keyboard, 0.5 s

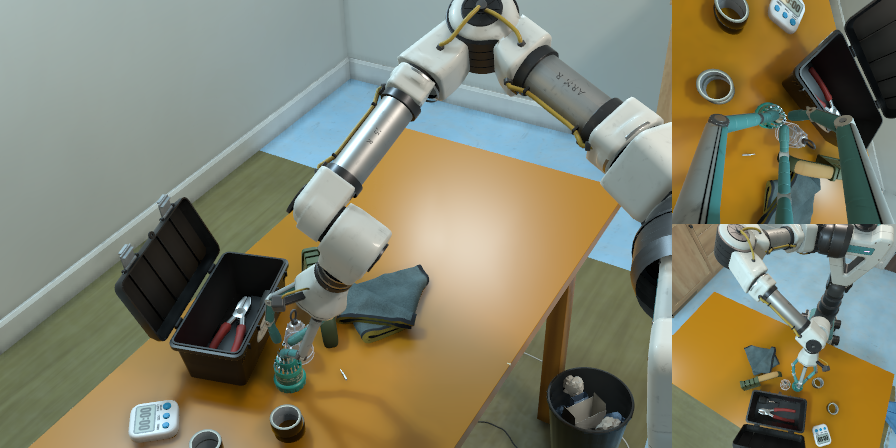R -166 964 931, -45 86 22, -1 -25 97, 15, tips 0 -15 199, 12 6 198, -11 7 198. Camera 1058, -5 62 79, 100 9 0

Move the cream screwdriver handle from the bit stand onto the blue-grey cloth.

> d1 f1 s1 x4 thumb 0 6 0 index -4 -1 0 middle 3 -2 0
